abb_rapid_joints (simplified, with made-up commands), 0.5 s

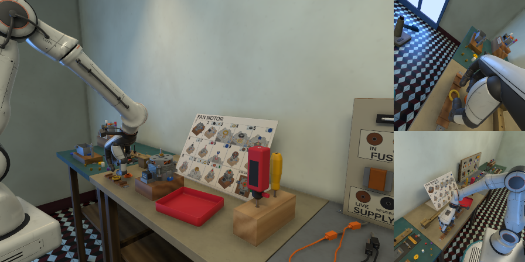R joints 12 11 124 30 67 -140, 484 56 33, 1 3 -100, 21 98 3, 20, tips 24 37 155, 24 96 156, 8 62 105, -14 57 94, -30 55 85. Torso joints 399. Base. Camera -80 -742 366, 81 56 -17, 57 -82 -1
MoveAbsJ [11.9,10.7,123.8,30.4,66.7,-139.7], v10, fine, tool0;
g_MoveTo 20.0;
Set_thumb [24.2,37.5,154.7];
Set_index [24.2,95.8,156.1];
Set_middle [8.4,61.7,105.2];
Set_ring [-14.1,57.3,94.2];
Set_little [-30.5,55.4,84.8];
Set_torso [398.6];
Set_base [0.0,0.0,0.0];

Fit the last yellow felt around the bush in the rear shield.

MoveAbsJ [12.1,12.5,124.2,32.0,65.1,-141.3], v40, fine, tool0;
g_MoveTo 20.2;
Set_index [24.2,95.8,156.0];
Set_middle [8.3,61.8,105.4];
Set_ring [-14.2,57.4,94.1];
Set_little [-30.2,55.3,85.0];
Set_base [0.0,-0.2,0.0];
